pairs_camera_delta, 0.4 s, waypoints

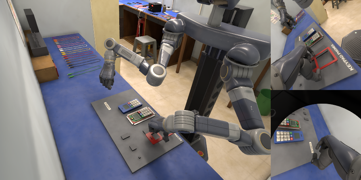R -141 -15 940, -4 79 61, -14 60 -79, 6, tips 18 31 107, 18 62 108, 7 43 74, -10 40 66, -22 39 59. L 111 206 766, -4 79 61, 53 54 -66, 34, tips 15 -13 112, 15 -80 113, 7 -44 66, -10 -40 58, -21 -40 53. Base. Camera 673, 4 -79 -61

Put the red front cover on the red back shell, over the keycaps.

R: position x=+0 y=+0 z=+0 grip=+1 thumb thumb_x=+0 thumb_y=+0 thumb_z=+0 index index_x=+0 index_y=+0 index_z=+0 middle middle_x=+0 middle_y=+0 middle_z=+0 ring ring_x=+0 ring_y=+0 ring_z=+0 little little_x=+1 little_y=-1 little_z=+0 | L: position x=-45 y=-45 z=+56 rotation rx=+1.1 ry=+0.6 rz=-0.5 grip=-15 thumb thumb_x=+0 thumb_y=-6 thumb_z=-1 index index_x=+0 index_y=+5 index_z=-1 middle middle_x=+0 middle_y=-1 middle_z=-3 ring ring_x=+0 ring_y=-1 ring_z=-1 little little_x=+0 little_y=-1 little_z=-1 | base forward=+0 left=+0 turn_left=+0.0
